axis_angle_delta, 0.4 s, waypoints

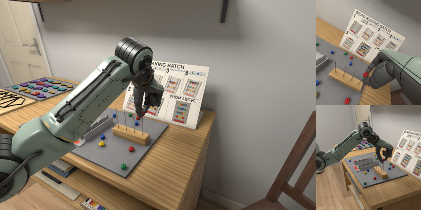R 583 -219 915, 4 17 -98, 99 -17 1, 5, tips 20 39 149, 21 73 150, 8 52 81, -14 50 72. Base. Camera 90 -430 1208, 85 27 -45, 30 -95 1

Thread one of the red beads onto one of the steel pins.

position: -0.3 -0.1 -7.4; gripper: 0.6; thumb: -0.1 -0.1 0.0; index: 0.0 0.1 0.0; middle: 0.0 0.0 0.0; ring: 0.0 0.0 0.0
base: 0.0 0.0 0.0
